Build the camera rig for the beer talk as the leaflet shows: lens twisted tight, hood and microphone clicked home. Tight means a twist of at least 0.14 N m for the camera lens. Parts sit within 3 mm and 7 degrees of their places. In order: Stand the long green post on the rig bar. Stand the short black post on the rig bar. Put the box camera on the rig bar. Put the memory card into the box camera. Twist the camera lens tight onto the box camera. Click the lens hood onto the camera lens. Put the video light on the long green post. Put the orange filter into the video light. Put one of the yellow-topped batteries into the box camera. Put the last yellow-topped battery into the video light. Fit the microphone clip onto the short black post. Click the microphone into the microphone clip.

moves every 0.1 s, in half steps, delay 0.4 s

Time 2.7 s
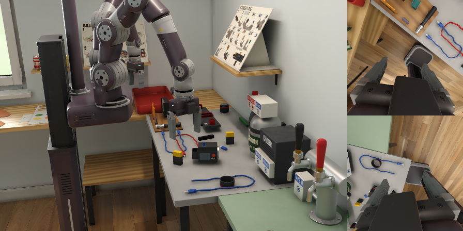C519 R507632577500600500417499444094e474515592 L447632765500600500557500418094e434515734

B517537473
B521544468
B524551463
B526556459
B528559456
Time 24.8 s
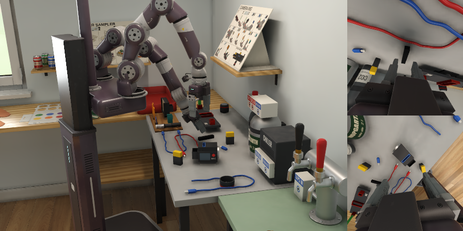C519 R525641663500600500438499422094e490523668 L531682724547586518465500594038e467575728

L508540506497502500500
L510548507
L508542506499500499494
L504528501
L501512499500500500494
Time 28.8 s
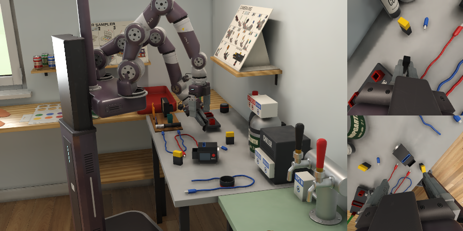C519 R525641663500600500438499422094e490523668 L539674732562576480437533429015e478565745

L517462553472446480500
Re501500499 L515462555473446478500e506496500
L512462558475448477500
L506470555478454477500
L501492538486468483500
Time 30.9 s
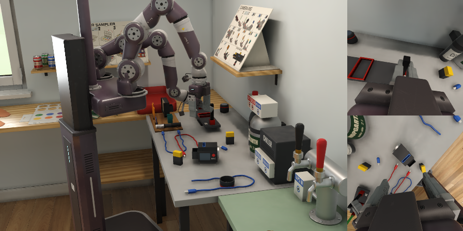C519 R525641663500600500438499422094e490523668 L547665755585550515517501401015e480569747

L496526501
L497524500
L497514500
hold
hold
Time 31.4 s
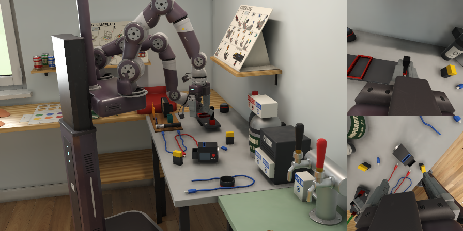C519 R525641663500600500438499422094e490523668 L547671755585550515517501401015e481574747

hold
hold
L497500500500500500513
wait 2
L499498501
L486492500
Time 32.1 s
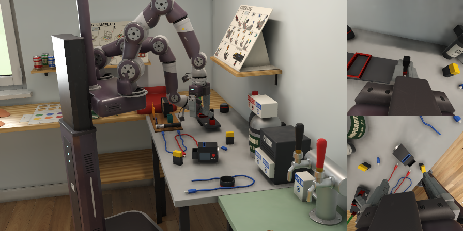C519 R525641663500600500438499422094e490523668 L547672755586549515517501401016e482576747

L469480497
L458472494
L455472494
L465480495
L482488498
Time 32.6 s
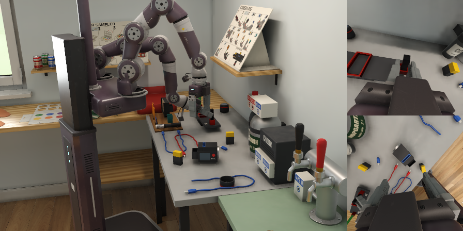C519 R525641663499600500438499422094e490523668 L544670754585550515516501401028e481574746

L494496500
hold
hold
L497498506499500501500
L495498521499496504500
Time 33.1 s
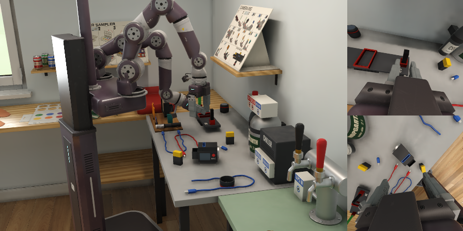C519 R525641663499600500438499422094e490523668 L537666753586550515517501401028e479569745

L491496551497490508500
L483492586495484515500
L468488617493478524500
L447484643490470530500
L419480661485464534500
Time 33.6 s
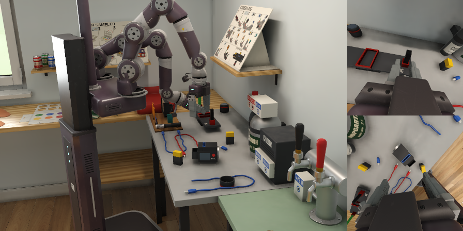C519 R525641663500600500438500422094e490523668 L536666760582554518521500402028e479568748

L391474669482460536500
Re501500499 L359468665478458538500e411424603
L329464648474456539500e394424592
Re503500500 L308458624471456539500e384428573
L296454594470456538500e382432553
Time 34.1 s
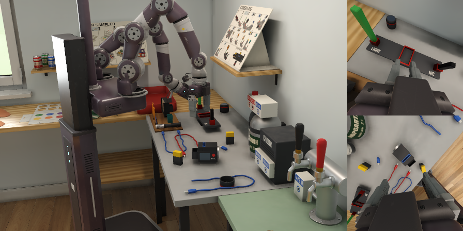C519 R525641663499600500438499422094e490523668 L519662796559575529546498411028e470552774

L292454562470456535500
Re493506501 L303452532470460529500e439468517
L316456511470464524500
L339460494473468521500
L377466482477474517500
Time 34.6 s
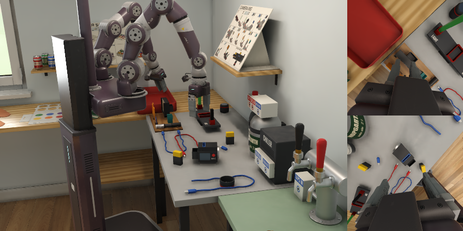C519 R525641663499600500438499422094e490523668 L470651825520596521577498436028e440533791

L413474479483482514500
L448484484490488510500
L478492491
hold
hold
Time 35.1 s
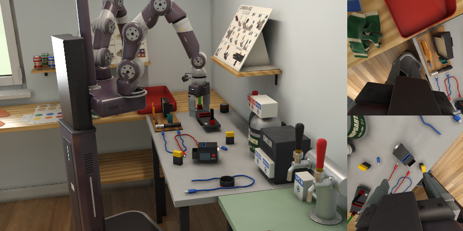C519 R525641663500600500438499422094e489524668 L434642823502600502591499458028e420523792

hold
hold
hold
L499500499
hold
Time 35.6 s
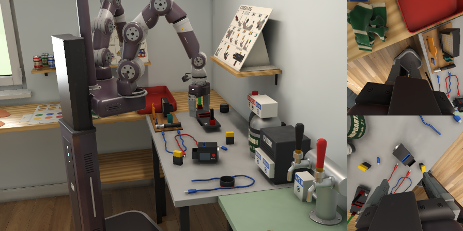C519 R525641663500600500438499422094e489523668 L431641822500600500592500460028e419522791

hold
R501512496503492506486
R507526493507480513500
R513540487510468521500
R517552483512462527500
R519558482512458530500
R519560482512456530500
R514558483512456530500
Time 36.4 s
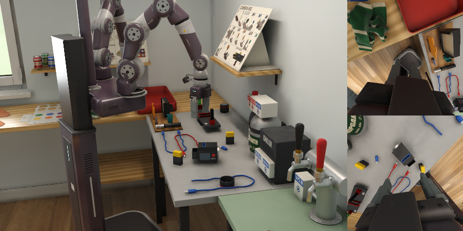C519 R526645662493600502446498416080e497529665 L431641822500600500592500460028e419522792

R510554485511460526500
R506550489507474516500
R503542494
R499524499
hold
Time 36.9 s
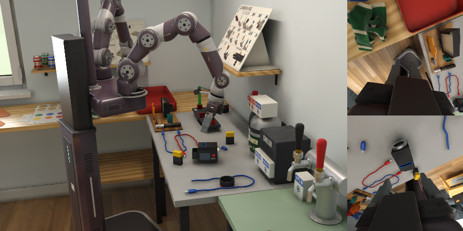C519 R531662657461592505487499401080e517550661 L431641822500600500592500460028e419522791

hold
R500498500500500500500
hold
hold
hold
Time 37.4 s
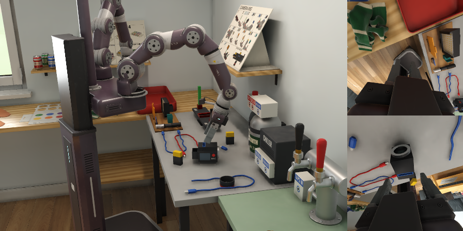C519 R531669656458591504491500400080e520556661 L431641822500600500592500460028e419522791

hold
hold
R497496500
R496496499
hold
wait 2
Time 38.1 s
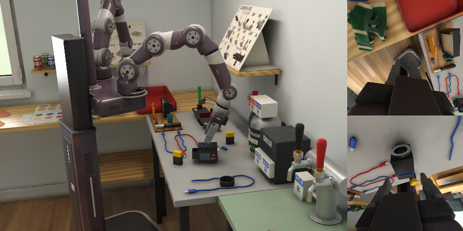C519 R531669656458591504491500400080e520556661 L431641822500600500592500460028e419522791

R496520499
R494540497499500501500
R496548499
R497544500499500499487
R497530500
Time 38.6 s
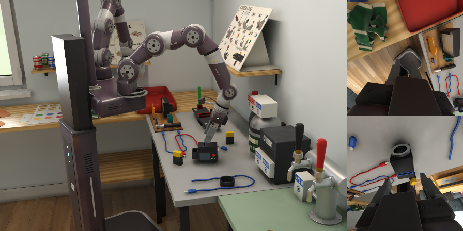C519 R531670656458591504491500400080e521557660 L431641822500600500592500460028e419522791

R497512500
R499502499
hold
hold
R497498500500500500460
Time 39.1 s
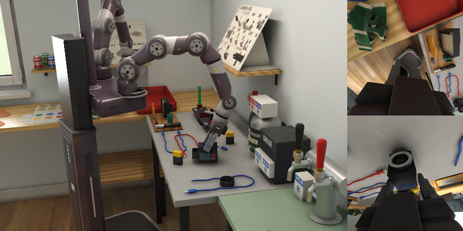C519 R530680656458591503491499400067e524565660 L431641822500600500592500460028e419522791

R497498500500500500460
R499498499500500500460
R500498500500500500490
R500498500500500500490
R500498500500500500490
hold
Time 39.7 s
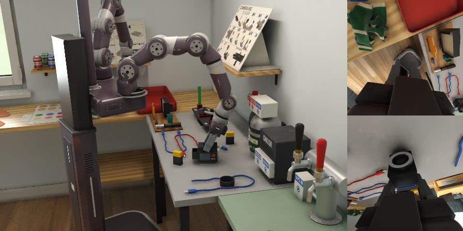C519 R530680656458591503491499400058e524565660 L431641822500600500592500460028e419522791

R497498500
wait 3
R497478500
R496458501501498499500
R484442515500490497500
R470434532501480496500
R458432560502464493500
R452436583502452490500
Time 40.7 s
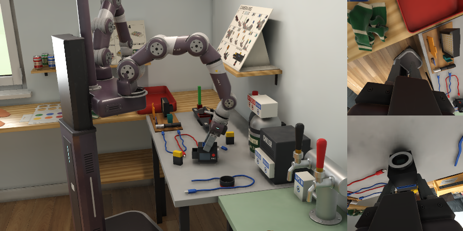C519 R530677656458591503492499400058e522561660 L431641822500600500592500460028e419522791

R456442595502442490500
R462448598504438490500
R471454597506438492500
R479462596506438492500
R484468593504436493500
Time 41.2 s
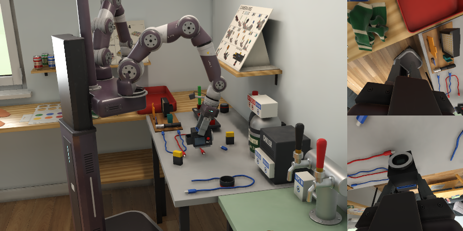C519 R522661670466594492522499402058e511542677 L431641822500600500592500460028e419522791

R490472593506436494500
R496476590506436494500
R500480589504436493500
R503484589503436494500
R504488588503436494500
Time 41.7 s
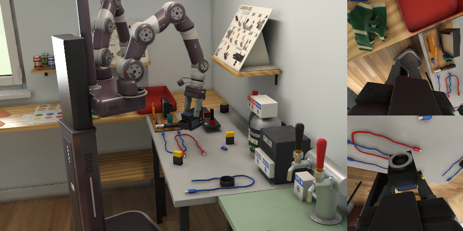C519 R516650699484596479576498436058e496533696 L431641822500600500592500460028e419522791

R508490586503436494500
R513492585501436496500
R516494585501436496500
R517496584500436494500
R518498582499436496500
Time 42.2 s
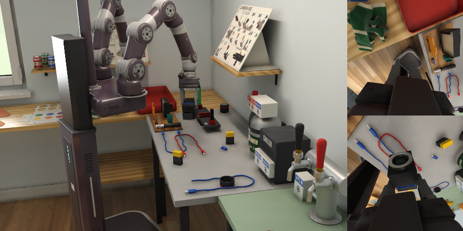C519 R517647723503597477599495489058e488533709 L431641822500600500592500460028e419522791

R520502581497436494500
R523504581497436494500
R524506580497436494500
R527508580496436493500
R530510580496436493500
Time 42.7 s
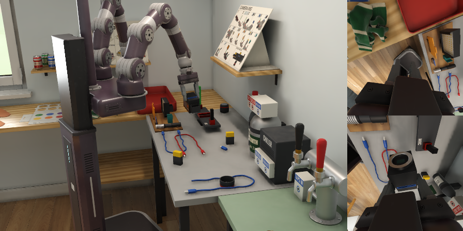C519 R522648745519596481588492547058e485538719 L431641822500600500592500460028e419522791

R531512578493436493500
R534514578493436493500
R538518577492436491500
R540520576493436490500
R543524573493440490500
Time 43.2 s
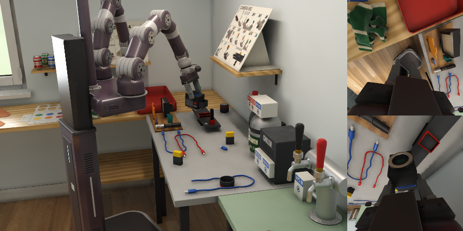C519 R528651765531594490551492586058e485547729 L431641822500600500592500460028e419522791

R541528566493446490500
R532532544496464493500
R518532522499482496500
R508520506
hold
